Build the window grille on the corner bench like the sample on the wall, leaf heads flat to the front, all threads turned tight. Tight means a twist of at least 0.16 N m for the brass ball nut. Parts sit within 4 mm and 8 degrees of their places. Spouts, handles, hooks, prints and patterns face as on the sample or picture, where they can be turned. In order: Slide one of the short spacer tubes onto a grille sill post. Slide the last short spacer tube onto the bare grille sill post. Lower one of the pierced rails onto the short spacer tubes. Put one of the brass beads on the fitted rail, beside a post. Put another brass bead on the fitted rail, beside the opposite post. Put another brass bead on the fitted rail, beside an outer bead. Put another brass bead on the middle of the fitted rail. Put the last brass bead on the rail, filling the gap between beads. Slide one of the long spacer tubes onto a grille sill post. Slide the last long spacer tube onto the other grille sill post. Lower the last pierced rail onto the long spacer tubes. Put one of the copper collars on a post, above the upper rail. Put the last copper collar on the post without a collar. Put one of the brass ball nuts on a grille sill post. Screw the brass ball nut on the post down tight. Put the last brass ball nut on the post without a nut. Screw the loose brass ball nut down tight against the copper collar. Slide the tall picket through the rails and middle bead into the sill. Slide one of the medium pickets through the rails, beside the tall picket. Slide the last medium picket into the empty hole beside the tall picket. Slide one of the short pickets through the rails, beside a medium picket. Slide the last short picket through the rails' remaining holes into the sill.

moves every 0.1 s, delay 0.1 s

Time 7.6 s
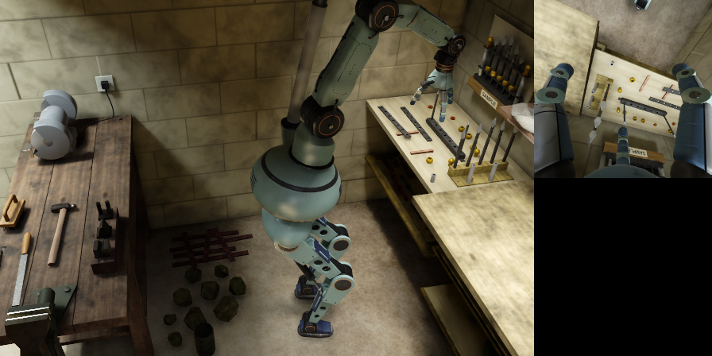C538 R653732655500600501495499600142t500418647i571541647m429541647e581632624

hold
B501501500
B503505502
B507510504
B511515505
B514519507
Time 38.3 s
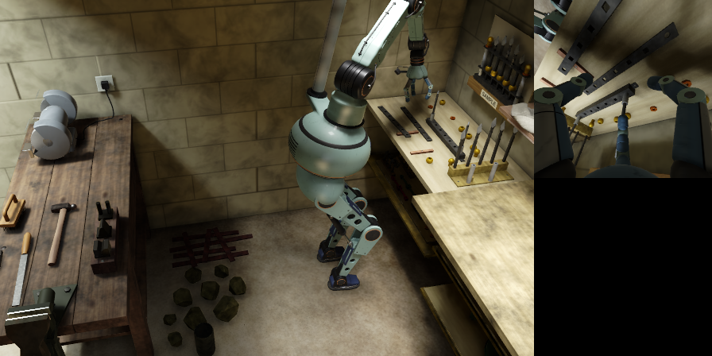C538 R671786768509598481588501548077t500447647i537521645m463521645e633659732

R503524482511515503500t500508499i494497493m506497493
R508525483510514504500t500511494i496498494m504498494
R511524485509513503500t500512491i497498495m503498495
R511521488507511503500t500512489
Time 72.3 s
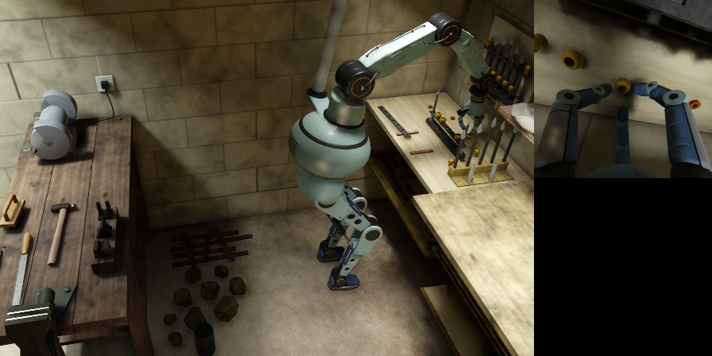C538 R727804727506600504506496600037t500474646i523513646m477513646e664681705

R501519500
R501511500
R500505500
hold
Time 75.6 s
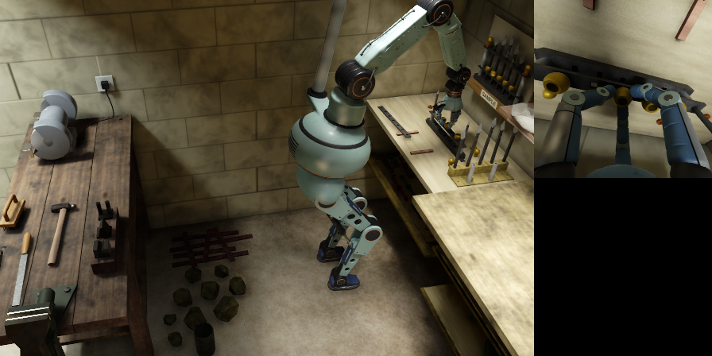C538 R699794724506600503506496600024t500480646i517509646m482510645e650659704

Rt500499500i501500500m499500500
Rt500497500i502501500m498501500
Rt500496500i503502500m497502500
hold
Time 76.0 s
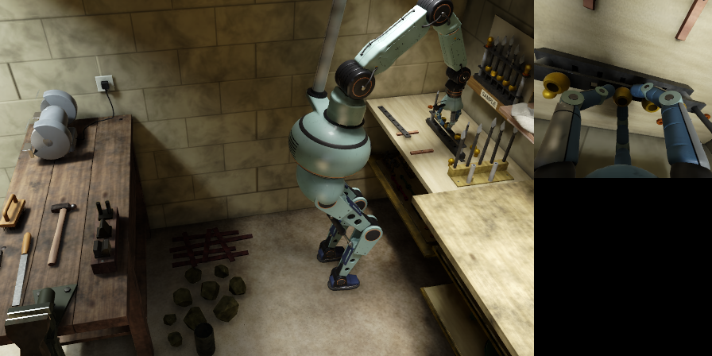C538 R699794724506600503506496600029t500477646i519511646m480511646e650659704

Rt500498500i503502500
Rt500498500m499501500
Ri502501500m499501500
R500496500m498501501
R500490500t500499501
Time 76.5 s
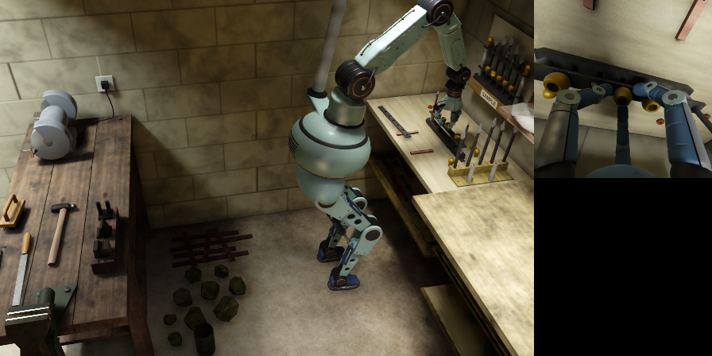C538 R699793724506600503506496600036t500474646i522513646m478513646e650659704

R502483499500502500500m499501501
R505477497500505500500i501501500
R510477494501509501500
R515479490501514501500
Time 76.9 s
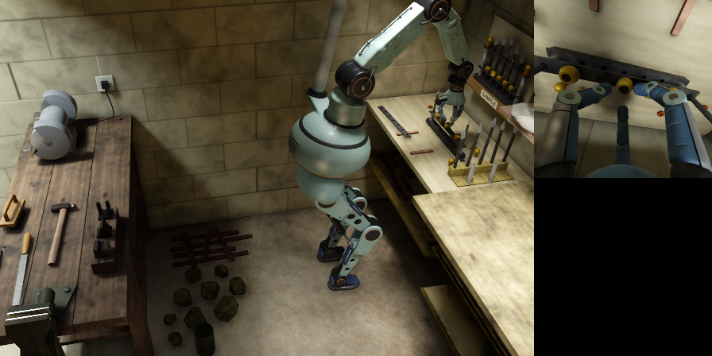C538 R701785723506600503513496599038t500473647i523513646m477513647e647654702

R521485486500516501500
R526490483500517500500
R529499481501518500500
R531508479501518500500
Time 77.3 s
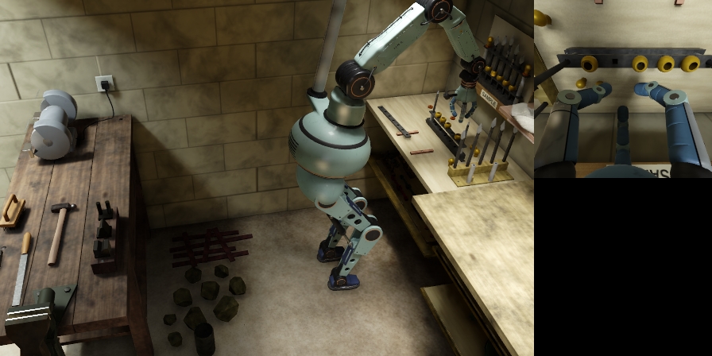C538 R711781716506600503538495593038t500473647i523513646m477513647e649656698

R529516480500518501500
R525522482500517500500
R518525484500517500500
R512525487501517499500
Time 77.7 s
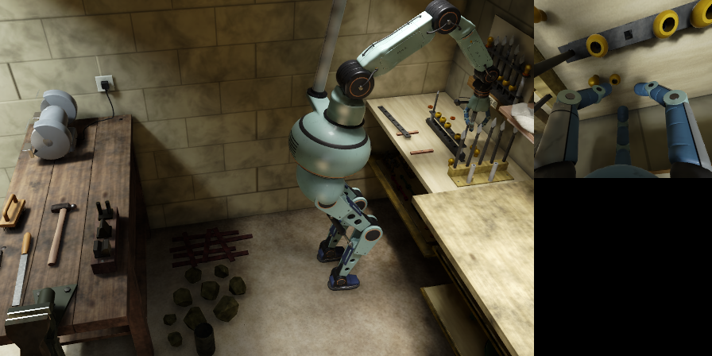C538 R722789708505600502560495580038t500473647i523513646m477513647e658666695

R507522490501515499500
R504521493501512499500
R503517496500507499500
R501512498500504499500
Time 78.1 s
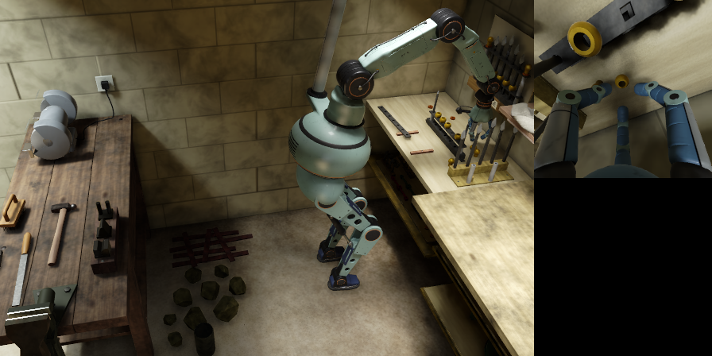C538 R725798705506600502574494567038t500473647i523513646m477513647e662672694

R501507499
hold
hold
R500505501
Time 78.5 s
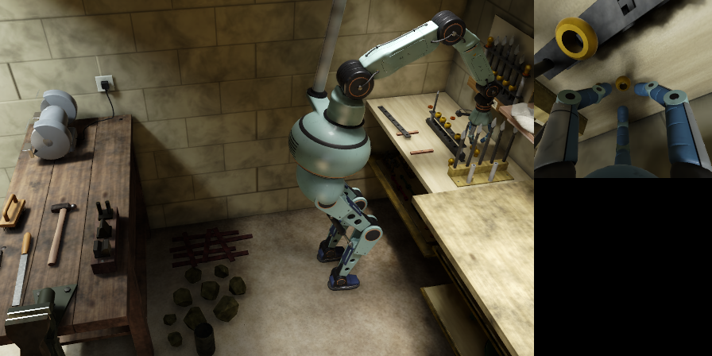C538 R725800705507600502575493566038t500473647i523513646m477513647e663673694

R500512501
R501519501
R501522500
R501519500
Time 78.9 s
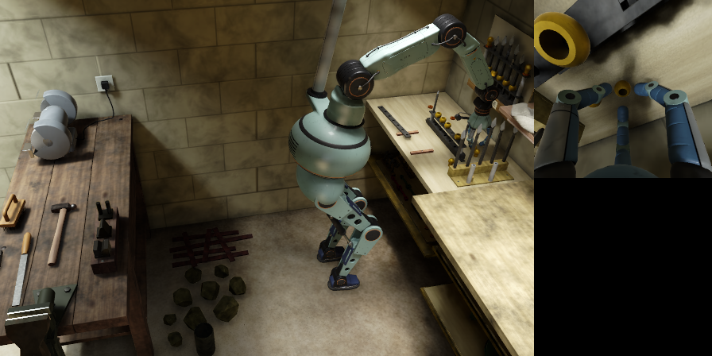C538 R725808705507600502575494566038t500473647i523513646m477513647e665678695

R501512500500500500500
hold
hold
R500500500
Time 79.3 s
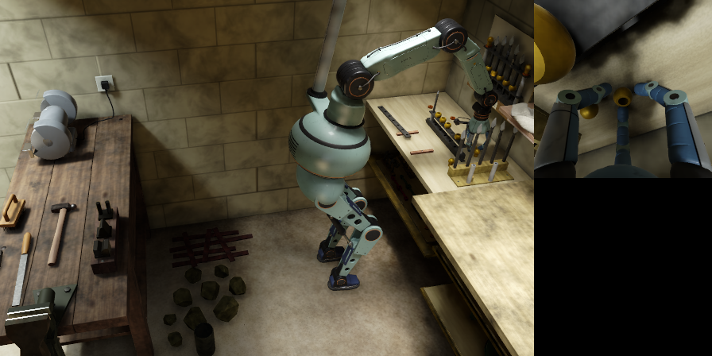C538 R725811705507600502575494566038t500473647i523513646m477513647e666681695

hold
Rt500507500i495497501m506497500
Rt500513500i490494501m511494500
Ri490494500
Rt500502498i497498498m504498498
Rt500504496i494496495m507495495
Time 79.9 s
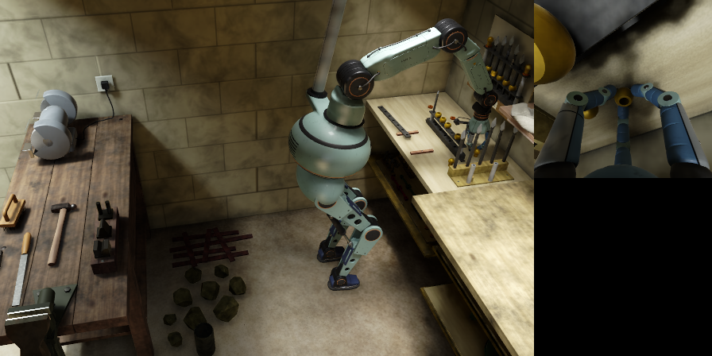C538 R725810705507600502575494566025t500481648i518511648m482511648e666681695

Rt500506495i491495494m509493493
R500499500t500506497i493497496m507495496
R500493500i494498497m506496497
R500485501500499500500t500505498
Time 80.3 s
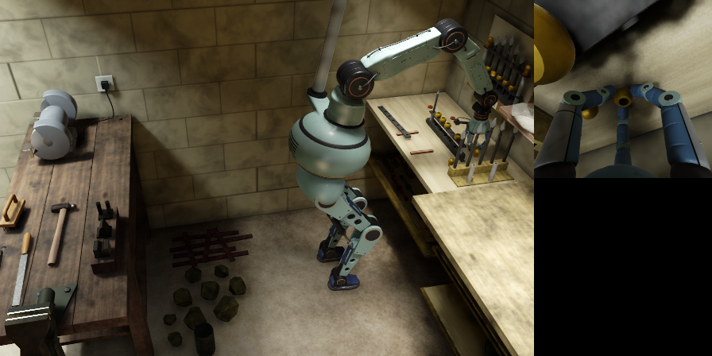C538 R725810705507600502575494566025t500480646i518510646m483510646e666680695

R497473504500494500500
R493463508500489501500t500506498m507495497
R488456512499485501500i493496497m508494496
R483455513499483500500t500507497i492495496m509494495
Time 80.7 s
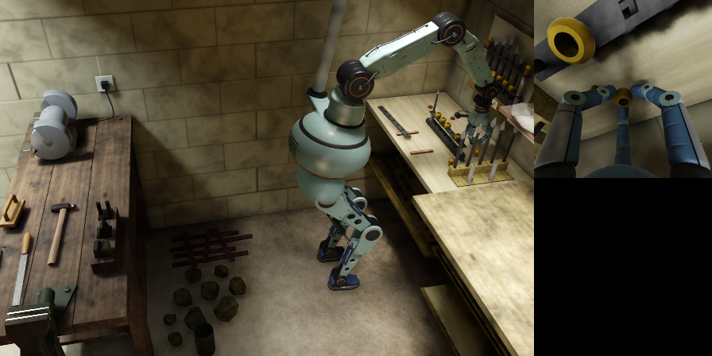C538 R723798707506600503567494574025t500480646i518510646m482510646e660669695

R475459512500483500500t500508497i491495496m510493495
R468468510500484501500
R465483508500484501500
R466497505501485501500
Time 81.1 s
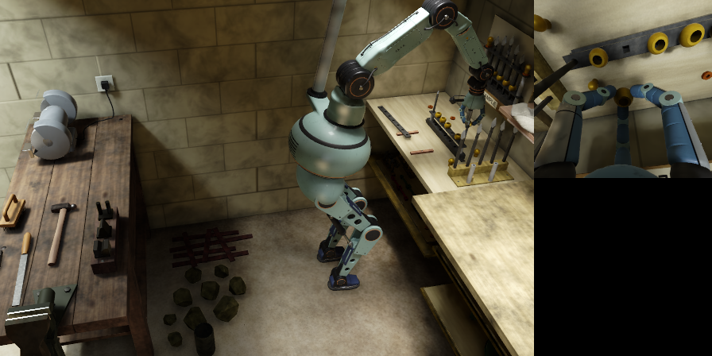C538 R712782712506600503546494589024t500480646i518510646m483510646e649655696

R474510503501489501500
R483519502500492500500
R491524501
R497522500
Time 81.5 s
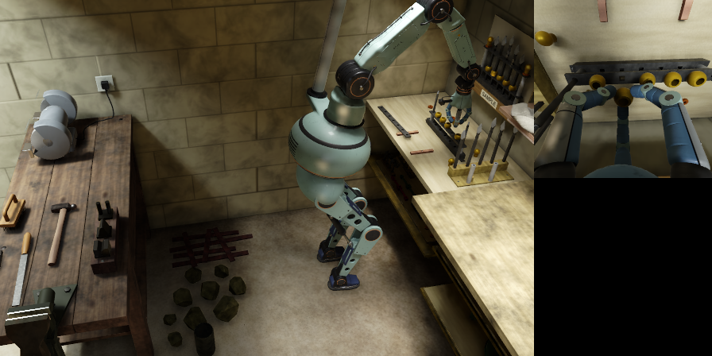C538 R702787713505600505532494595024t500480646i518510646m483510646e649655697

R500517500
R500511500
R500505500
R500501500
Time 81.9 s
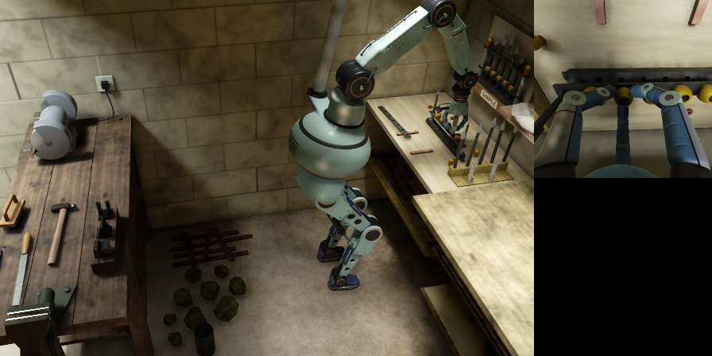C538 R701794713505600505532494595024t500480646i518510646m483510646e652659698

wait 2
R500500500
R500501499499500499500
hold
R500500499498500499500
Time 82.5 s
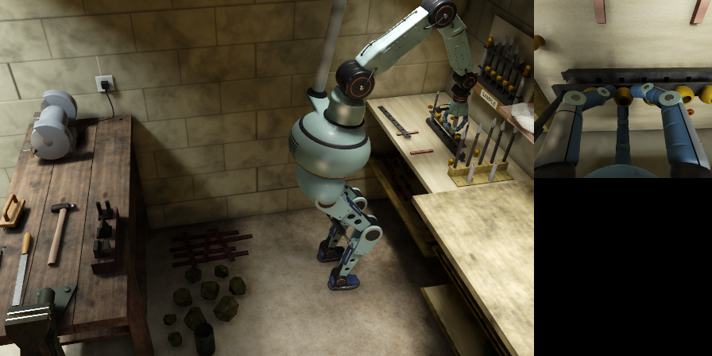C538 R701794713506600504532494595024t500480646i518510646m483510646e652659698

hold
hold
hold
R500500500t500504499i496498499m505496498
Rt500499500i499500500m501500500
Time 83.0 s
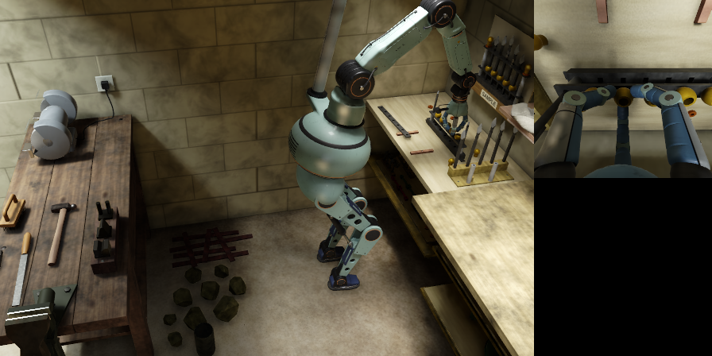C538 R701794713507600502532496595024t500480646i518510646m483510646e652659699

Rt500498500i502501500m498501500
Rt500496500i503502500m497502500
hold
Rm498501500
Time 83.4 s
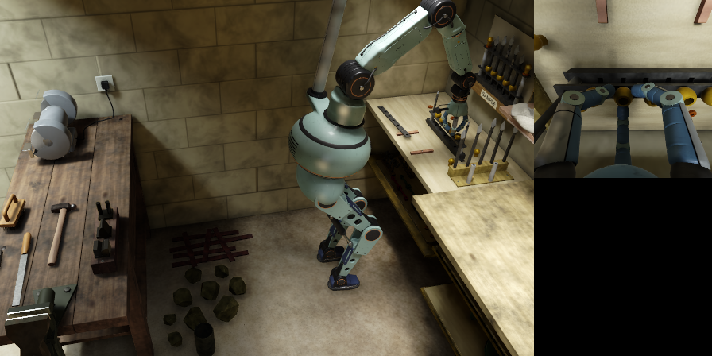C538 R701794713507600502532496595030t500477647i520511646m480511646e652659699

Rt500498500m498501500
hold
R500496500
R500490500i501501500
R499481497501501500500
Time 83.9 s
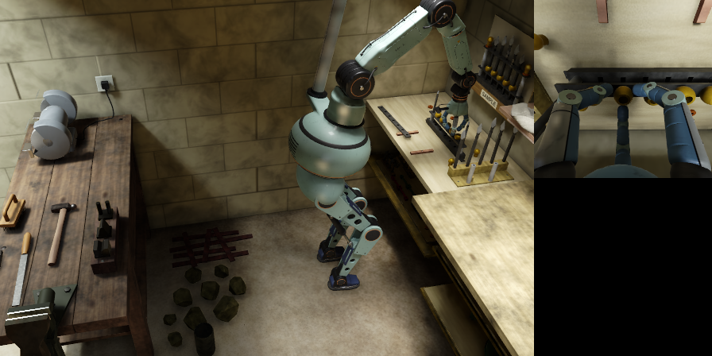C538 R701792713507600502532496595035t500474647i522512646m478513646e651657698

R497473492501502499500
R493466485502505498500
R490460476503507497500
R488457468503508497500
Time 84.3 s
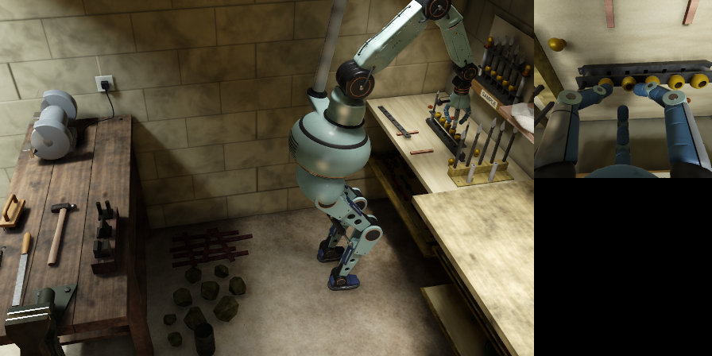C538 R699778707510599505538491592035t500474647i522513646m478513646e641647693

R487460464503509497500
R487462460504509497500
R488465458504508498500
R489468455503507498500
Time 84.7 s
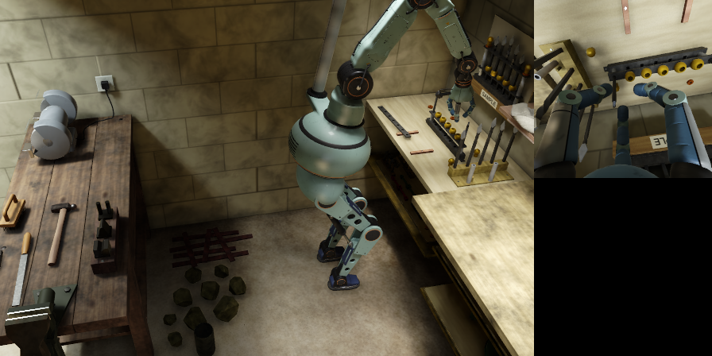C538 R694761690516598510549484586035t500474647i522513646m478513646e625635684

R490472453503506498500
R490476451503506499500
R493480449503507499500
R497486447503507498500
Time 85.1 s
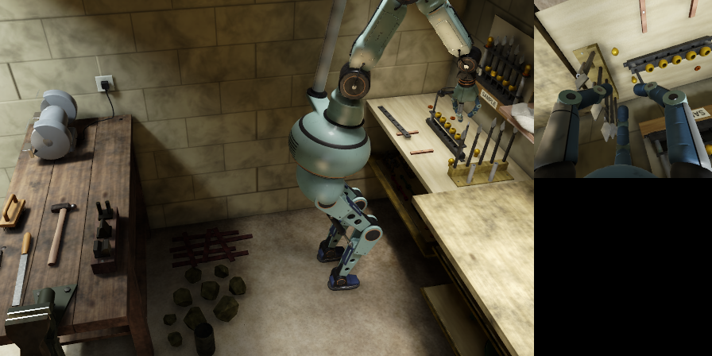C538 R690750669520597513556478580035t500474647i522513646m478513646e615631679

R500493444504508498500
R506505447505508499500
R514518452505509499500
R519531461504509500500
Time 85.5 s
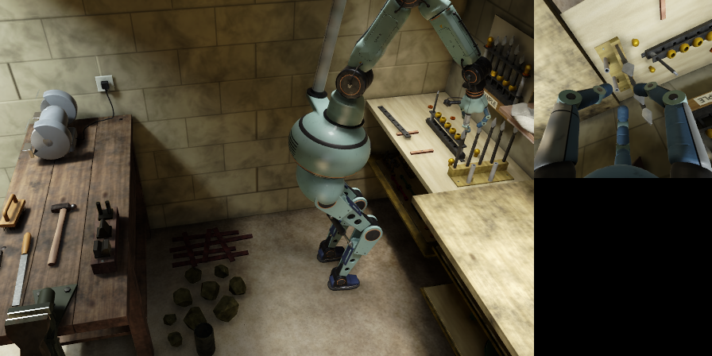C538 R693752646524595518564470570036t500474647i522513646m478513646e622635670

R522540471503509501500
R520546484502507502500
R516549496500505503500
R509545507497502505500
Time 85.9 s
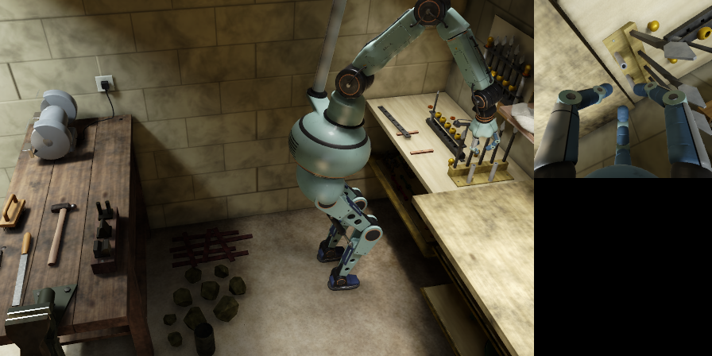C538 R701771638523596519572470562036t500474647i522513646m478513646e638647659

R501537515496499505500
R497526516496498504500
R497518511
R499509505499500501500
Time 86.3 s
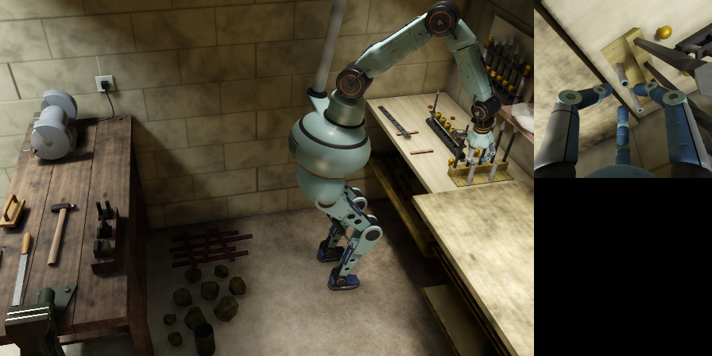C538 R701783643516598515573478565036t500474647i522513646m478513646e645652660

R499504502
hold
R500500500
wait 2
R501505501t500501500m501500500
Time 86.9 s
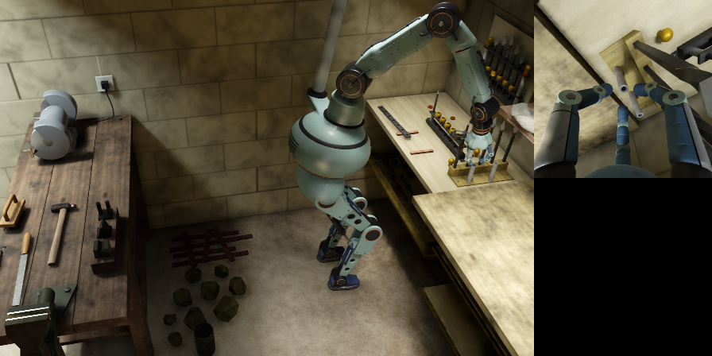C538 R700784644516598515573478565036t500474647i522513646m478513646e645653660

R502511501t500504498i495497498m505497498
R502517502t500501500i501500500m501500500
R502519503t500503499i496498499m504498499
R502516503t500505499i494496498m506496498
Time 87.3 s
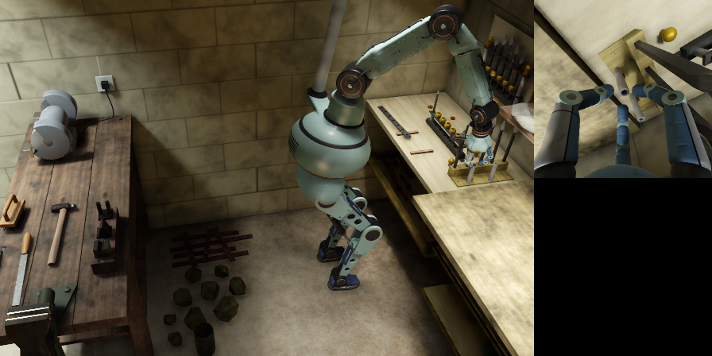C538 R701789644516598515573479564031t500476646i521512646m480512646e649657659

R502511502t500499501i501501501m499500501
Ri502501501
hold
hold
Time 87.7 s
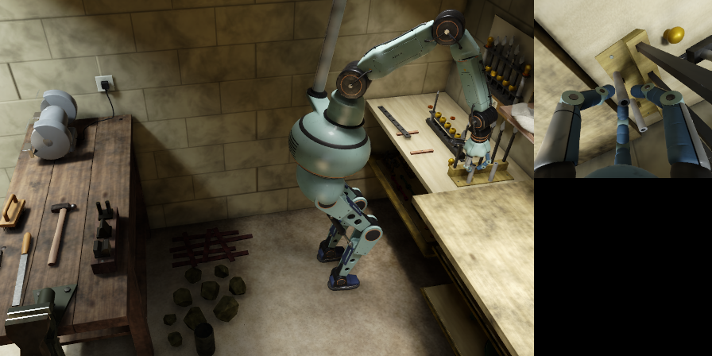C538 R702793645516598514573479564030t500477647i520512646m481511646e651659659

Rm499501500
Rt500506500i497498501m505498500
Rm505497500
Rt500506500i496498500
Rt500506500i495497500m505497500
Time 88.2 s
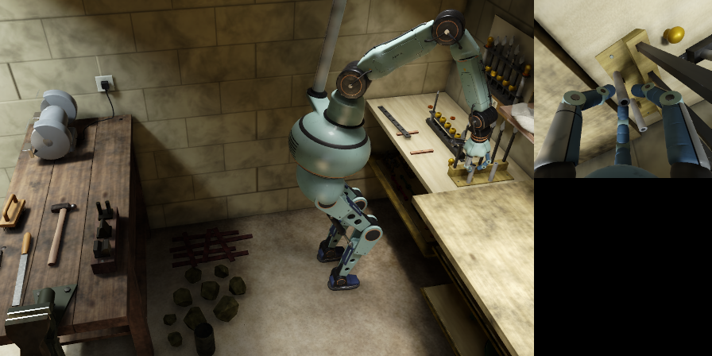C538 R702793645516598514573478564024t500481647i518510647m484510647e651659659

Rt500506500i495497500m505497500
Rt500506500i495497500m505497500
Rt500501500i495497500m501499500
Rt500503498i497498498m504498498
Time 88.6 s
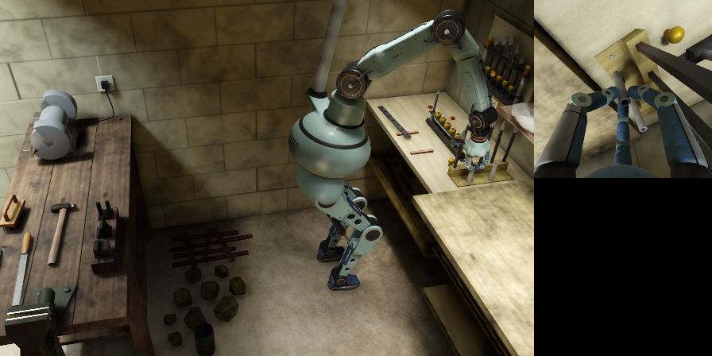C538 R702793645516598514573478564014t500486648i514508647m487508648e651659659

Rt500507496i492496495m509494495
Rt500510495i490495494m512493493
hold
R500494500
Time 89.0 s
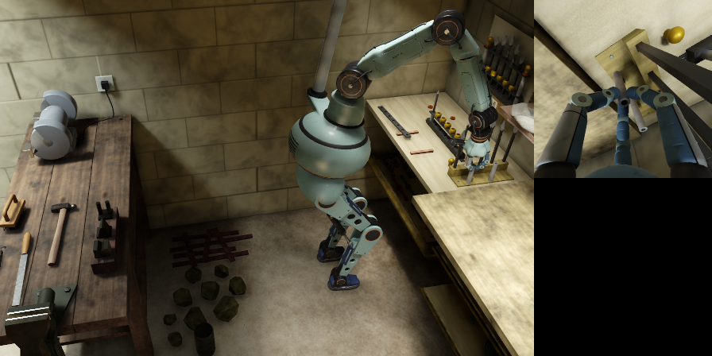C538 R702793645516598514573479565012t500487647i512507646m488507647e651659659

R500486499
R501476494501502499500
R501468489503504498500
R498458486503506497500t500510496i490494495m511492494
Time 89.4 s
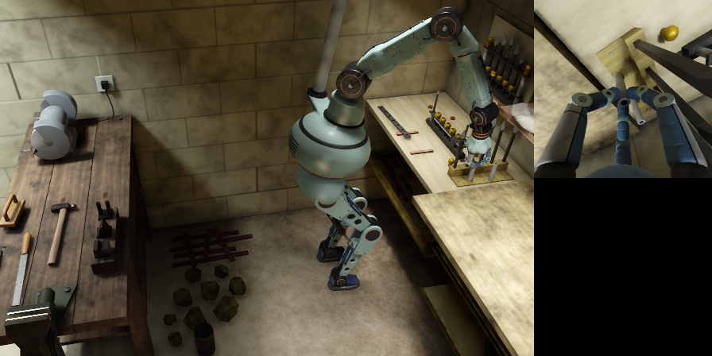C538 R702786643517597515574477563012t500487647i512507646m488507647e646653659

R494453487502507496500t500511495i488493493m513492492
R489450493500507495500t500512494i487492492m514491491
R486451500498505496500
R484450506496505497500m514491492
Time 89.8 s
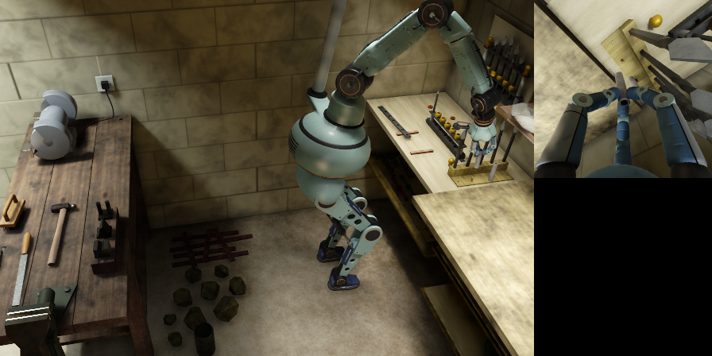C538 R699766639525596515578471555012t500487647i512507646m488507646e631641664

R484451511496504498500i488493493
R486453518496504499500
R489455523497503500500
R496461531498503502500
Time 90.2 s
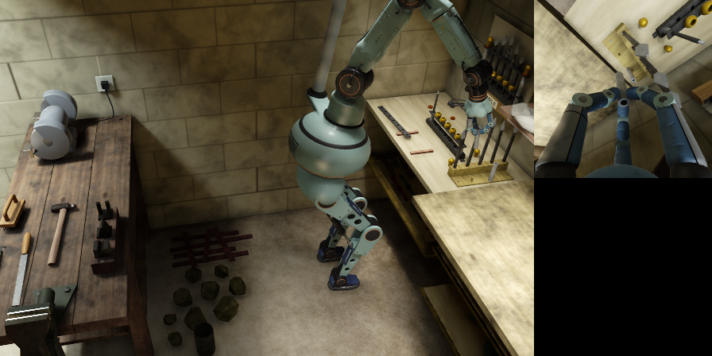C538 R693745645529595507581472552012t500487647i512507646m488507647e613630676

R503468538500503505500
R510479544501502506500
R515491547501502507500
R518503548502502506500
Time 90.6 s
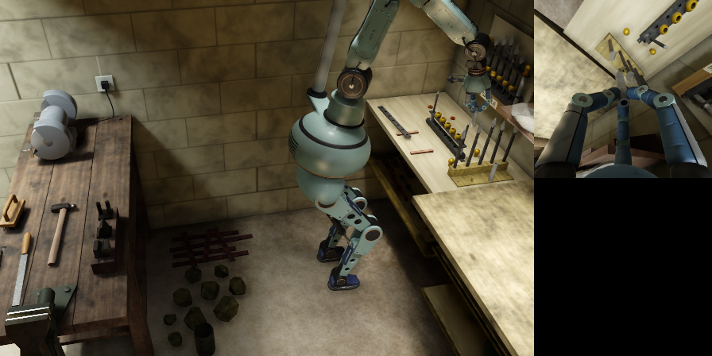C538 R694733662522597506584478549011t500487647i512507646m488507647e609629681

R520512547502502505500
R519519544502502504500
R518522540501502504500
R515521532501501503500
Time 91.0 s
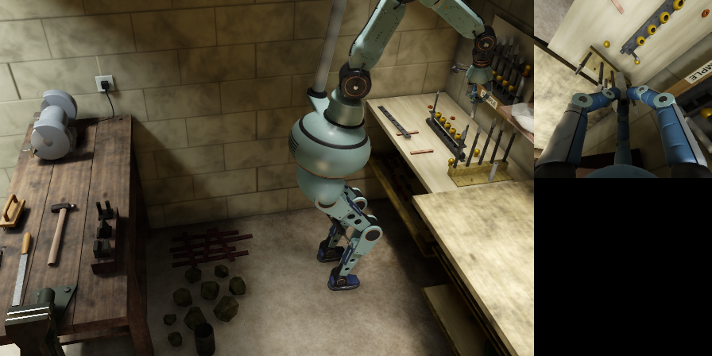C538 R702739682515599506587484546011t500487647i512507646m488507647e620633683

R511519524501501502500
R506514514
R503509507
R501504502
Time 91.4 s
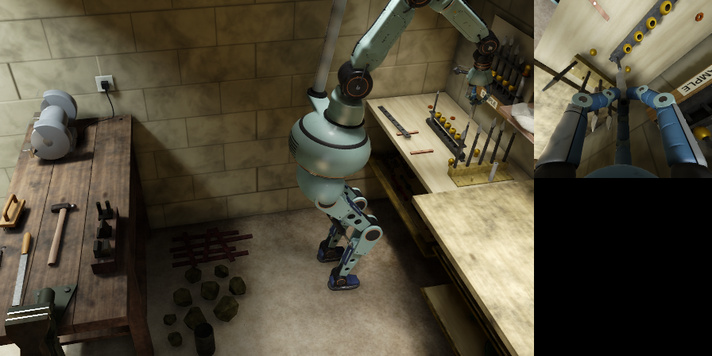C538 R706747691512599507588486545011t500487647i512507646m488507647e626636685

R500502500
hold
hold
R500503500m514490491
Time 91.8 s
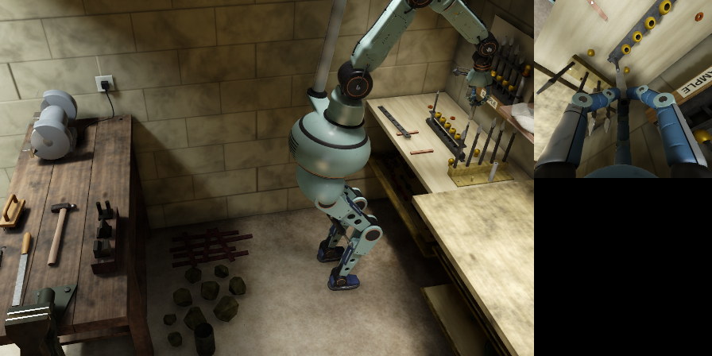C538 R706747691512599507588486545011t500487647i512507646m488507647e626636685

R500508500499500501500
R500511500
R500510500
R499508500
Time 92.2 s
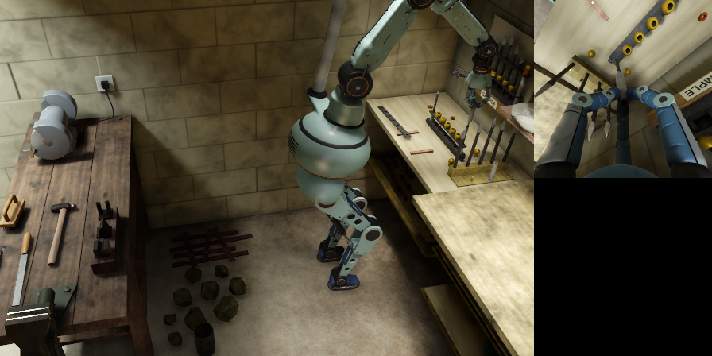C538 R706751691511599506589487545011t500487647i512507646m488507647e629638685

R499507500
hold
hold
hold
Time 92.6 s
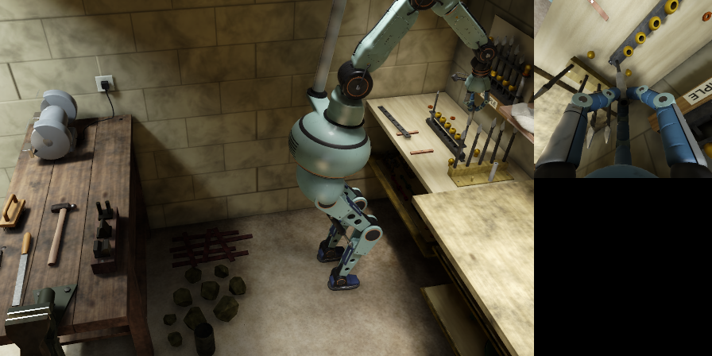C538 R706753691511599506589487545011t500487647i512507646m488507647e630638685

R500504500
R500511500
R500519500
R500526500
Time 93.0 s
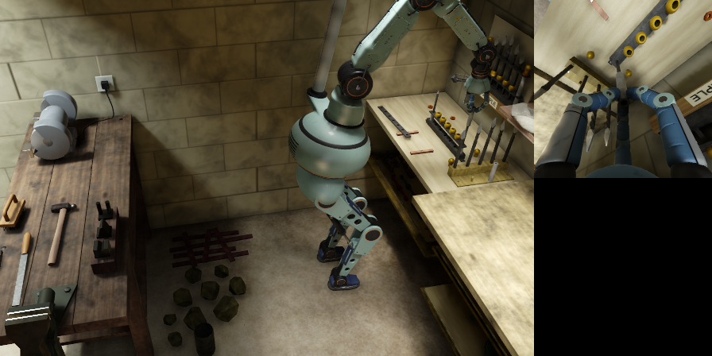C538 R706756691511599506589487545011t500487647i512507646m488507647e632640685

R500534500
R500538500
R500535500
R500526500
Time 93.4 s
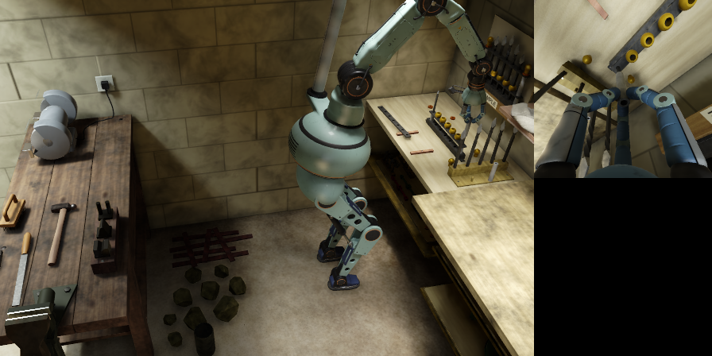C538 R706772691511599506589488545011t500487647i512507646m488507646e641646686

R500517500
R500511500
R500505500
R500501500
